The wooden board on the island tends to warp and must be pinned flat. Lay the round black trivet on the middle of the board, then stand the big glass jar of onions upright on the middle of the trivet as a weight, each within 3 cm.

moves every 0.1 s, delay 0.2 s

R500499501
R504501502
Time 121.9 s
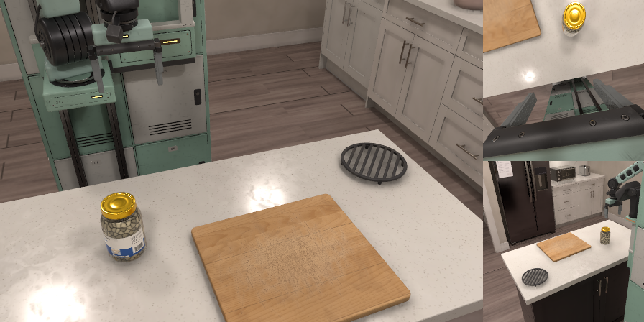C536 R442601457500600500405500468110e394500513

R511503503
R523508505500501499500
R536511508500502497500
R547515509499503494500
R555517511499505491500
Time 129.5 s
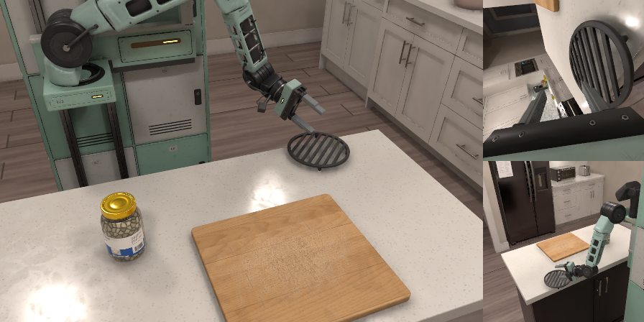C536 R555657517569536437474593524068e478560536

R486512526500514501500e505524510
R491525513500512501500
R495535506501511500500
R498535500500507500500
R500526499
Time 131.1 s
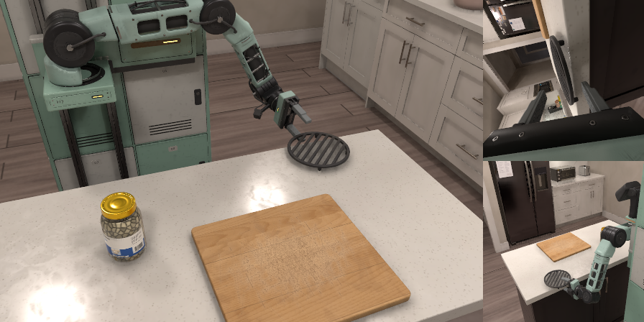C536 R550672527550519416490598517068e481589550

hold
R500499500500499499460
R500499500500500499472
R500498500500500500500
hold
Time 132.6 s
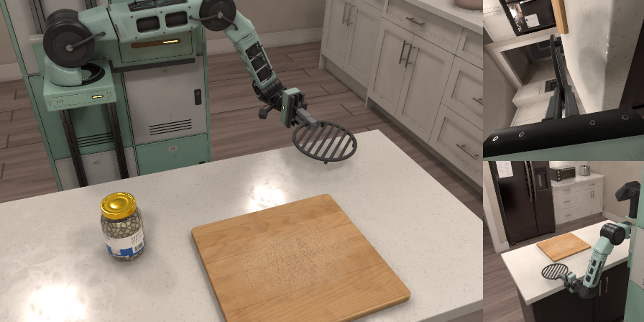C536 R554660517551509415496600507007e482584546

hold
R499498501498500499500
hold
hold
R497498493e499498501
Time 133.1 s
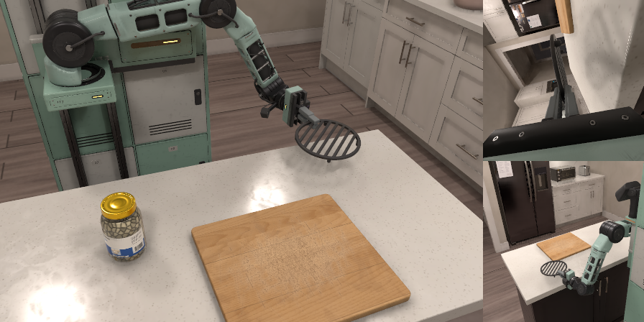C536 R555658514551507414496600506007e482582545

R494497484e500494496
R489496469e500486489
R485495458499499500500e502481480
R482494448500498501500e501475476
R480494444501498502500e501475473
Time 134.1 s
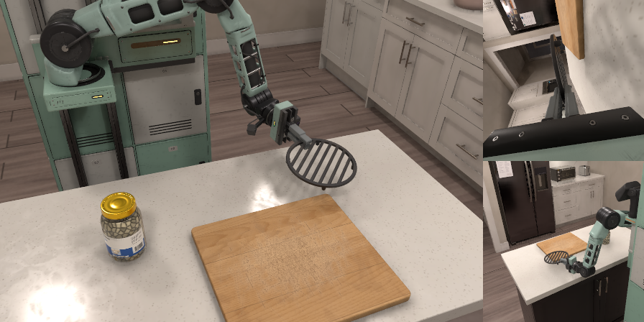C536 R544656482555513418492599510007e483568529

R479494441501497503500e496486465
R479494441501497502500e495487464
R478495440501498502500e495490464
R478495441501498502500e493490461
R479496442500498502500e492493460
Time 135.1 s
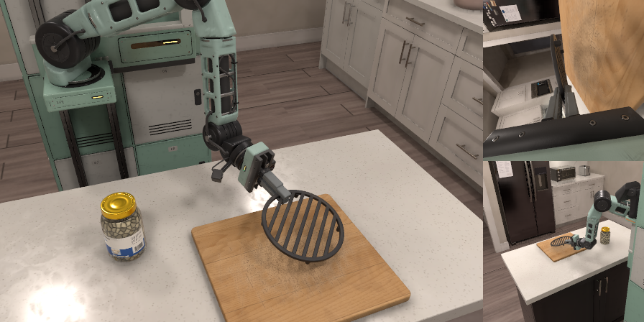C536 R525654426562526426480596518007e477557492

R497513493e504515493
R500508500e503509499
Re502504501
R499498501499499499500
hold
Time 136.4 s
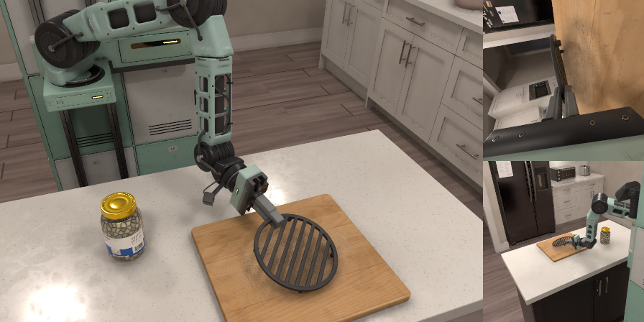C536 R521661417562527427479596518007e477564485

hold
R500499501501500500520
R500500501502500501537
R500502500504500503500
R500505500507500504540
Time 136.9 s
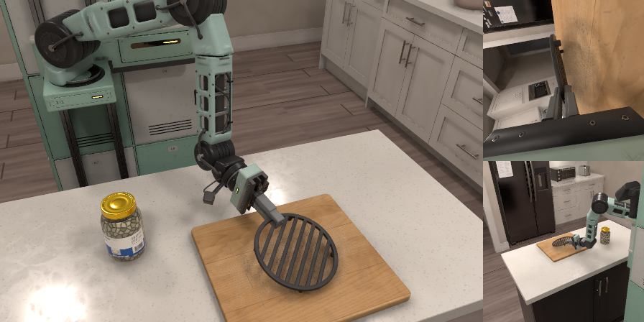C536 R521661417562529427479596520007e477563485

R500507500510500506540
R501506499510500506510
R502505499509501506500
R501505499508501505500e496492498
R501503500506500504500
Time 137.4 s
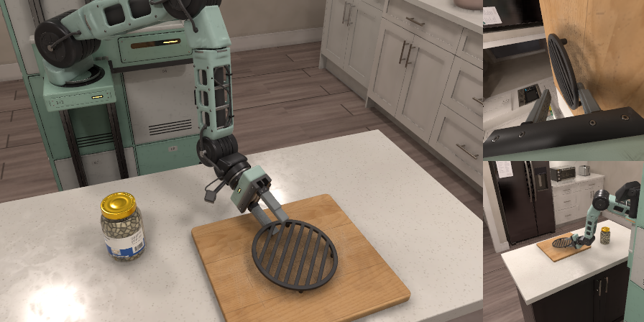C536 R522664416559542431472591531050e474559483

R500501501504500503500
R497500504
R493499509
R488499514
R487498516
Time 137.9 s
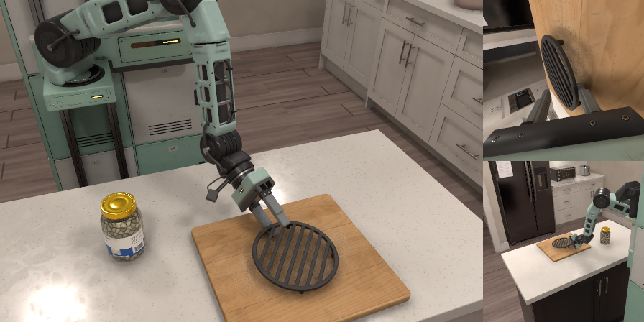C536 R522666417556550434467586538050e473557482

R487499515
R489498512
R493499508
hold
hold
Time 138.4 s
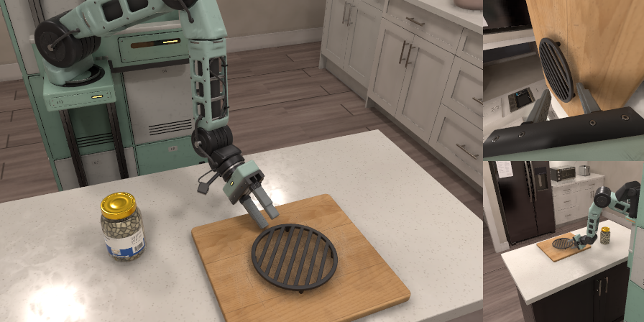C536 R516665423556550434467586538050e473554484

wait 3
R499500500
hold
hold
R500499501
hold
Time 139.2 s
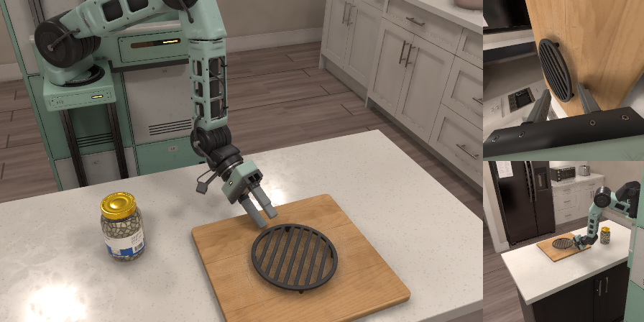C536 R516666423556550434467586538050e473554484

hold
R500492501500500500540
R499483501500500500540
R495470501502500503540e485470508
R490463500505500506540e477458509
R481460499508499511521
R471465498511499514500
R461472497512499517500
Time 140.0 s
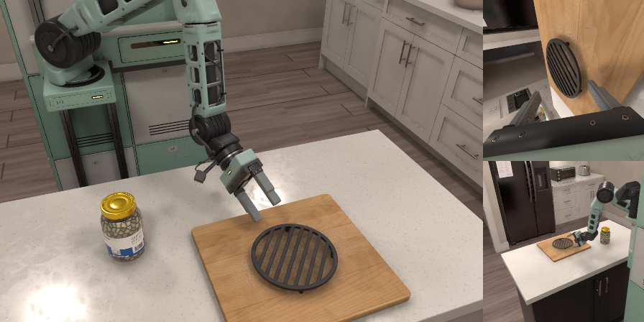C536 R514656423554554436464584540090e468545487

R456479497512500517500
R452486497512499517500
R450490496512499517500
R449492496513499517500
R449492497513500517500
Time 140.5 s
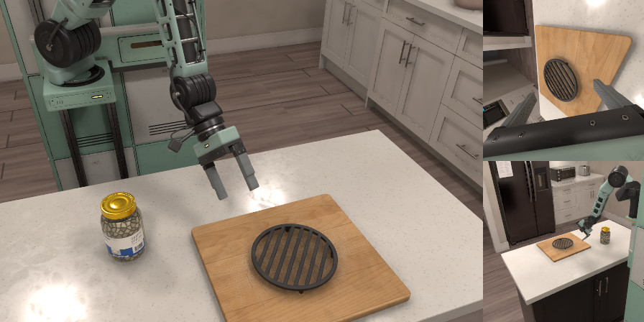C536 R497644422539577449445564554110e450525486

R449492496512500517500
R449492496512499517500
R449492496513499517500
R448491496513500517500e481495489
R448491496512500516500
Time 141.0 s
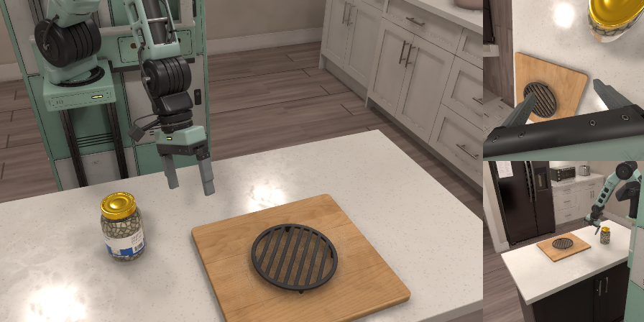C536 R473641420515593466430534563110e436517482

R447492496511500516500
R452494496508499512500
R459497496505500508500
R472501497
R484505499501500501500
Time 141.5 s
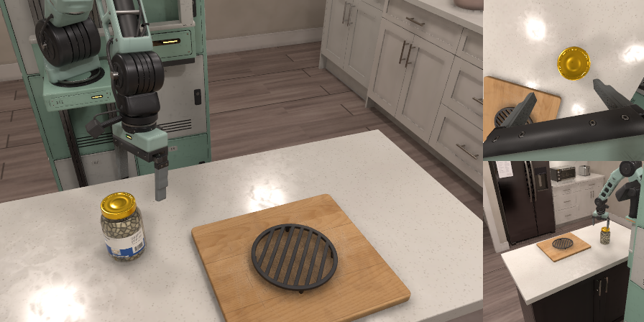C536 R448637418491598485425504566110e428515478

R494505500
hold
hold
hold
hold
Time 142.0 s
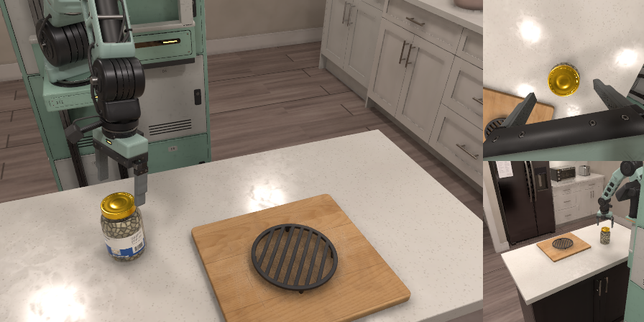C536 R440638417489599487425500566110e426515476

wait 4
R500505501
R498514500
R496527498
R495536496
R495542495
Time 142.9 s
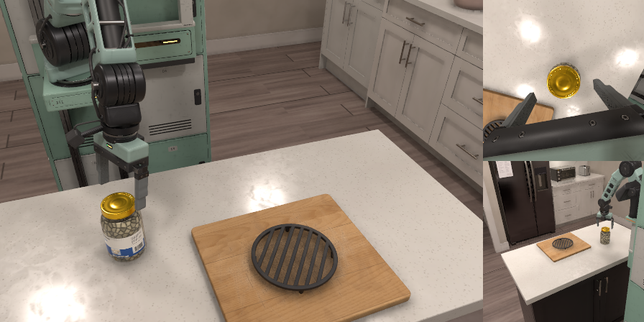C536 R440642416489599487425500566110e427516474

R494540495500500500460
R496531497500500500460
R497521498500500500460
R499511500
R499504501499500500460
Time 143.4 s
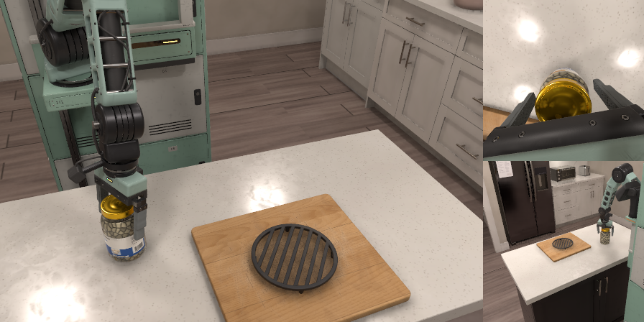C536 R437660414489599487425500566105e433527463

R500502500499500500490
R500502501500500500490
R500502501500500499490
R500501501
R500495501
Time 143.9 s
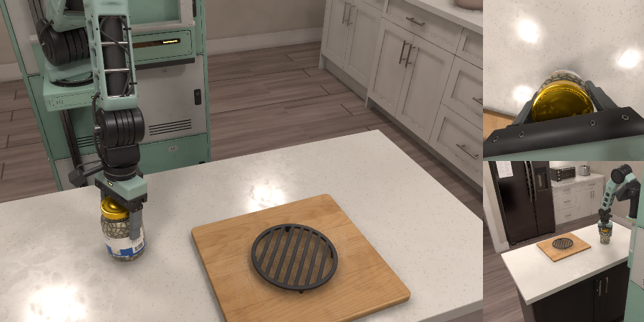C536 R437661414488598487425499566082e435528462

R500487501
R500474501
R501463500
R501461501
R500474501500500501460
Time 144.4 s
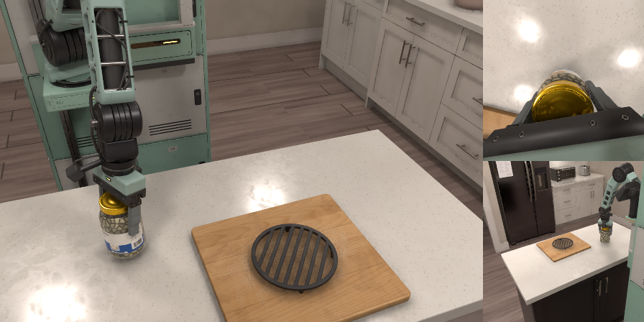C536 R437656414489599487425500566083e433526463

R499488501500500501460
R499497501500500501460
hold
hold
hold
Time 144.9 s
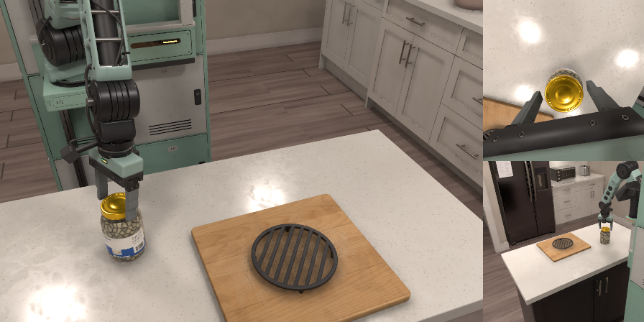C536 R437647414488598487425500566085e429520469

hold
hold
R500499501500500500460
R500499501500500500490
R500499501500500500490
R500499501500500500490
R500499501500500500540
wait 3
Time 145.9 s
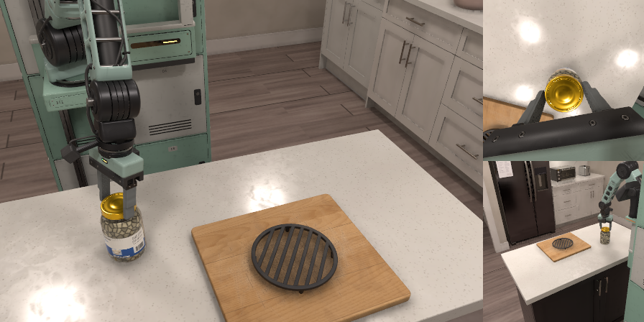C536 R437647414488598487425500566070e429520469

hold
hold
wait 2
R501492502
R502485504
R503478505
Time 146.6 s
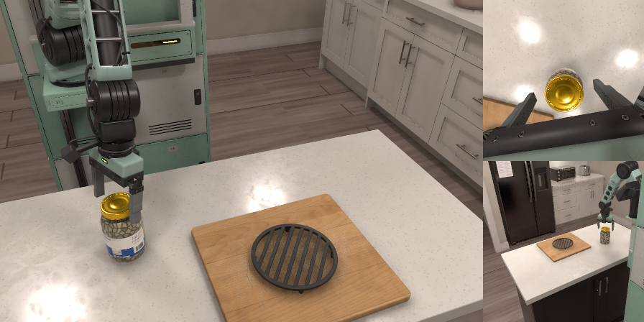C536 R437647414488598487425500566110e429520469

R503479506
R504489505
R504505505
R502523502
R499535499
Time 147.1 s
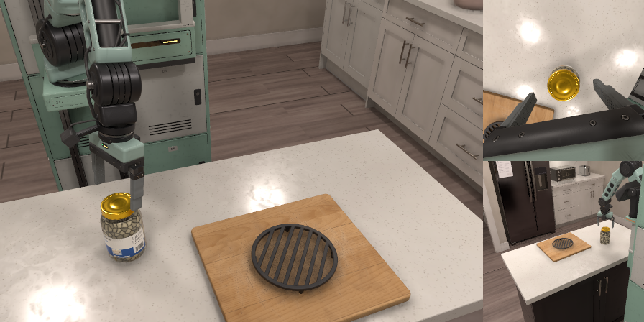C536 R438639415488598487425500566110e427516475

R495542496
R495541496
R496533496
R498522498
R498511499
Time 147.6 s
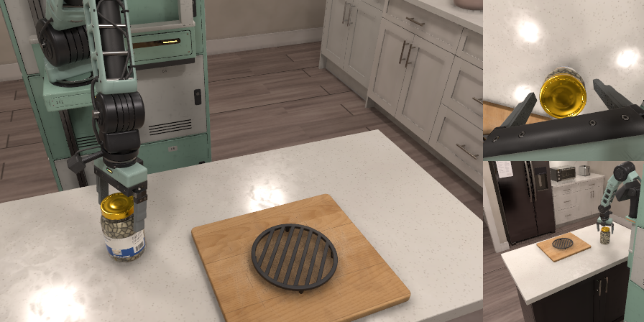C536 R438655414488598487425499566110e433525465

hold
R500500501
R500499502500500500460
R500499502500500500460
R500499501500500500460
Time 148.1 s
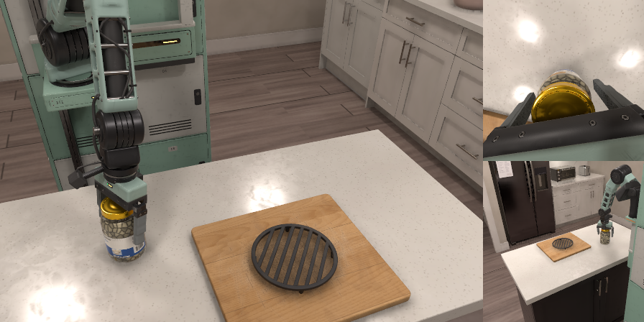C536 R437662413488598487425500566110e435529461

R500499501500500500460
R500499501500500500490
R500499501500500500490
R500499501500500500490
hold
R500498501
R500492501
R500483501
R500471500
R501464501e483478517
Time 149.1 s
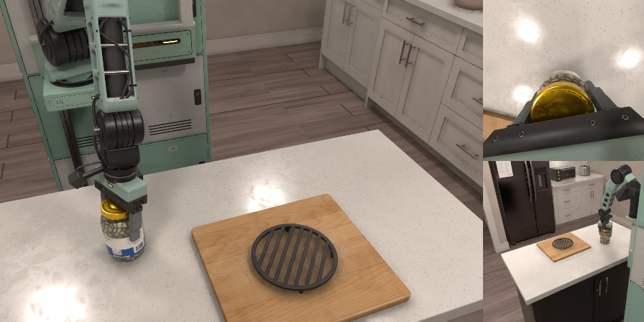C536 R437661414488599488425499566081e435529462

R501463501e484480516
R500470501
R501481501
hold
hold
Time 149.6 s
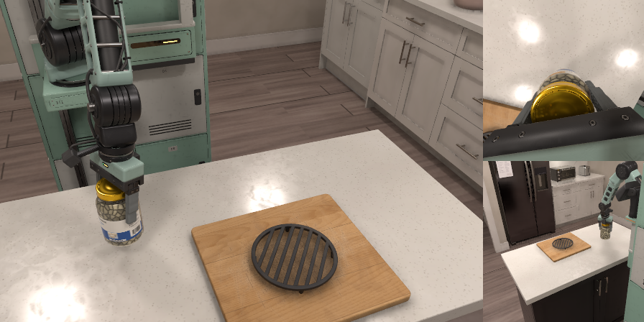C536 R437648414488599488425499566081e429521468

hold
R507496500
R517496499499499500500
R533495498499498500500
R544495497500496500500
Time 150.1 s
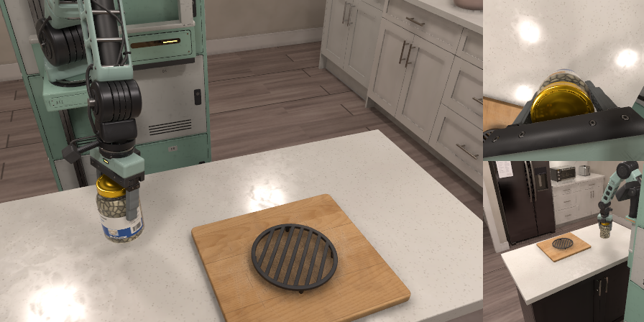C536 R439647413488599487425499566081e429520469

R555494495500494499500
R561495494500493499500
R565495494499492499500
R564495495499492500500
R564494494499492500500
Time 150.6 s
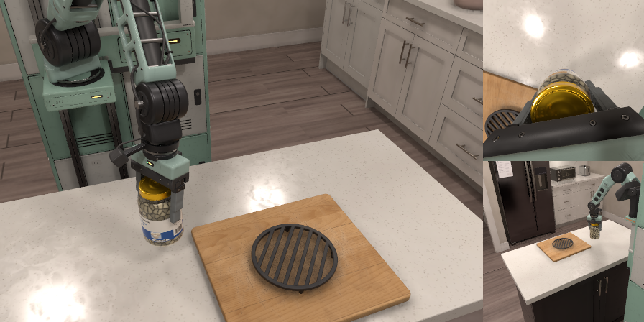C536 R462646410490599487420499560081e438525469

R564494494500492500500
R563494494500492499500
R563495494500492499500
R564495494499491499500
R564497493499491499500
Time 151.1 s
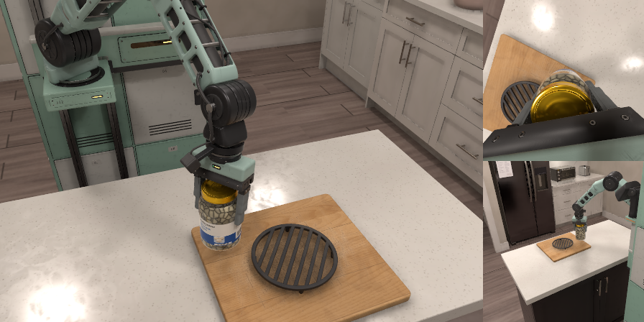C536 R492646407491599485413499548081e451536468

R562499493499492499500
R558502494499494499500
R548507496499496499500
R534511497
R518511498
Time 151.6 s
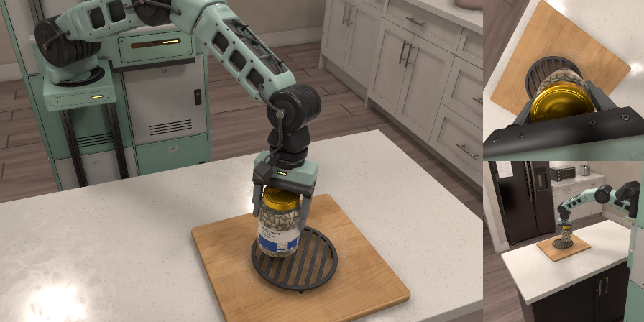C536 R521647404493598484407499537081e463556465

R507508499
R501502500
R499498501
hold
hold
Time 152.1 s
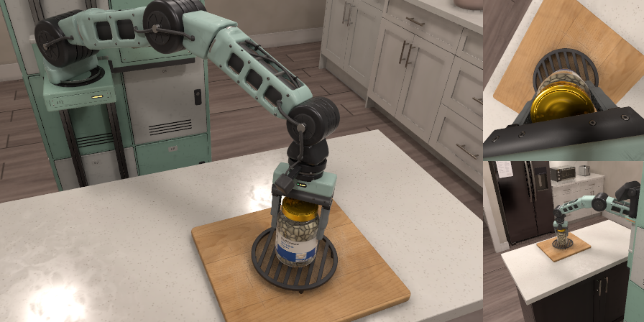C536 R528652403494598484407500536081e468569463

R499500501500500500529
hold
hold
hold
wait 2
R500496501
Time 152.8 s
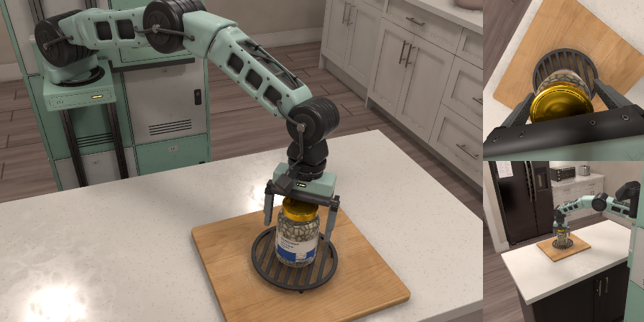C536 R528653403494598484407500536110e468569463

R500490503
R501480504
R501470506
R502461507
R502454508
R503453509
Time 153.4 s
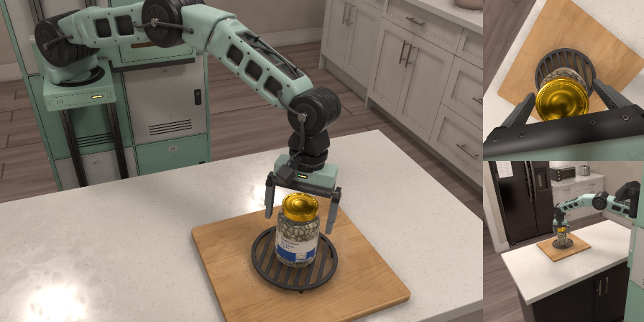C536 R528647404494598484407500536110e467566464

R502455508
R502462507
R501472505
R500483504
R500492503
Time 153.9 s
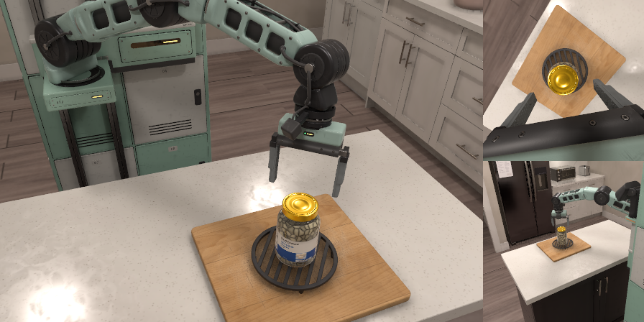C536 R530626407494598483407500536110e466557467

hold
hold
hold
hold
hold
R499499501
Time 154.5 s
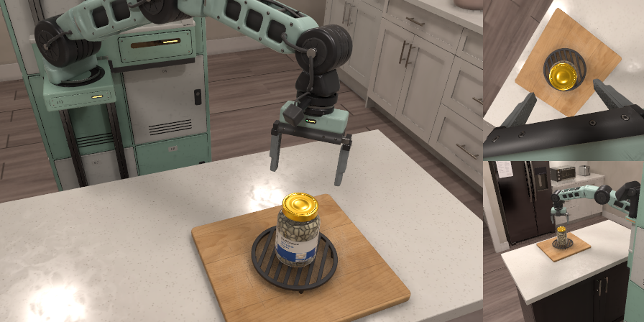C536 R530622408494598484407500536110e465556468

R498499501
hold
hold
hold
hold
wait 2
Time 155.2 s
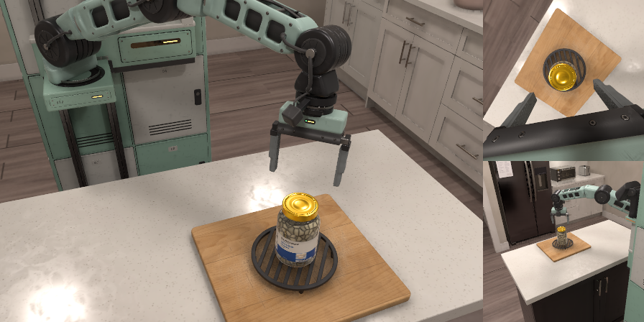C536 R530622408494598484407500536110e465555468

hold
hold
hold
hold
hold
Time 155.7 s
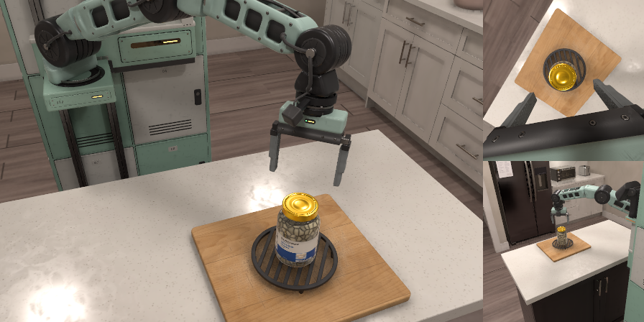C536 R530622408494598484407500536110e465555468

done
